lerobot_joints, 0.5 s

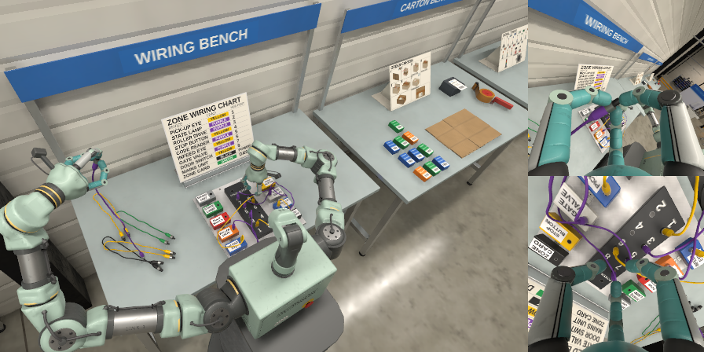R joints 85 41 -73 110 -137 132 94, 465 -197 164, 0 0 -100, -27 96 0, 34, tips 0 -25 146, 21 12 146, -21 12 147. L joints 139 69 -87 82 -61 78 -67, 462 328 646, 59 -79 -17, -22 -35 91, 13, tips 0 14 131, 13 -8 131, -13 -8 131. Torso joints 373. Base. Camera -242 334 1332, 49 -40 -77, -54 -84 9
{"right_j1.pos": 85.4, "right_j2.pos": 41.3, "right_j3.pos": -72.9, "right_j4.pos": 110.1, "right_j5.pos": -136.9, "right_j6.pos": 131.7, "right_j7.pos": 94.3, "right_grip.pos": 24, "right_thumb_x.pos": 0.0, "right_thumb_y.pos": -25.1, "right_thumb_z.pos": 146.3, "right_index_x.pos": 21.4, "right_index_y.pos": 12.3, "right_index_z.pos": 146.4, "right_middle_x.pos": -21.3, "right_middle_y.pos": 12.4, "right_middle_z.pos": 146.6, "left_j1.pos": 139.0, "left_j2.pos": 68.7, "left_j3.pos": -87.4, "left_j4.pos": 81.5, "left_j5.pos": -61.1, "left_j6.pos": 77.9, "left_j7.pos": -67.4, "left_grip.pos": 9, "left_thumb_x.pos": 0.0, "left_thumb_y.pos": 13.7, "left_thumb_z.pos": 131.0, "left_index_x.pos": 13.1, "left_index_y.pos": -8.1, "left_index_z.pos": 130.8, "left_middle_x.pos": -13.1, "left_middle_y.pos": -7.6, "left_middle_z.pos": 131.0, "t1.pos": 373.5, "forward.pos": 0.0, "left.pos": 0.0, "turn_left.pos": 0.0}

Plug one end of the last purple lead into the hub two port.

{"right_j1.pos": 85.4, "right_j2.pos": 41.3, "right_j3.pos": -72.9, "right_j4.pos": 110.0, "right_j5.pos": -136.9, "right_j6.pos": 131.6, "right_j7.pos": 94.2, "right_grip.pos": 24, "right_thumb_x.pos": 0.0, "right_thumb_y.pos": -25.1, "right_thumb_z.pos": 146.2, "right_index_x.pos": 21.7, "right_index_y.pos": 13.0, "right_index_z.pos": 146.3, "right_middle_x.pos": -21.2, "right_middle_y.pos": 12.3, "right_middle_z.pos": 146.3, "left_j1.pos": 144.1, "left_j2.pos": 77.8, "left_j3.pos": -82.1, "left_j4.pos": 90.1, "left_j5.pos": -60.3, "left_j6.pos": 89.2, "left_j7.pos": -65.2, "left_grip.pos": 0, "left_thumb_x.pos": 0.0, "left_thumb_y.pos": 11.6, "left_thumb_z.pos": 130.2, "left_index_x.pos": -1.6, "left_index_y.pos": -4.3, "left_index_z.pos": 120.3, "left_middle_x.pos": 1.9, "left_middle_y.pos": -5.7, "left_middle_z.pos": 121.9, "t1.pos": 373.5, "forward.pos": 0.0, "left.pos": 0.1, "turn_left.pos": 0.0}
